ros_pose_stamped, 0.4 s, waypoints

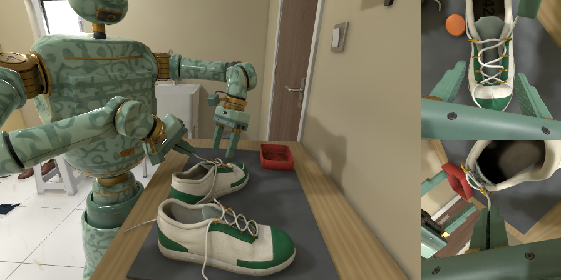R 461 22 143, 15 77 -62, -47 -50 -73, 2. L 516 99 135, -6 -31 -95, -93 36 -6, 68. Base. Camera 871 -385 406, -59 72 -37, 77 64 0
right_pose: {position: {x: 0.4607, y: 0.0217, z: 0.1432}, orientation: {x: -0.864, y: 0.253, z: 0.040, w: 0.433}}
right_gripper: {position: 0.0019}
left_pose: {position: {x: 0.5162, y: 0.0989, z: 0.1355}, orientation: {x: 0.552, y: -0.818, z: 0.115, w: 0.113}}
left_gripper: {position: 0.0676}
base: {forward: 0.0000, left: 0.0000, turn_left: 0.000}

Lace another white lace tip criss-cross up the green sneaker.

right_pose: {position: {x: 0.4605, y: 0.0218, z: 0.1431}, orientation: {x: -0.864, y: 0.254, z: 0.040, w: 0.433}}
right_gripper: {position: 0.0004}
left_pose: {position: {x: 0.5151, y: 0.1043, z: 0.1123}, orientation: {x: 0.656, y: -0.743, z: 0.091, w: 0.099}}
left_gripper: {position: 0.0760}
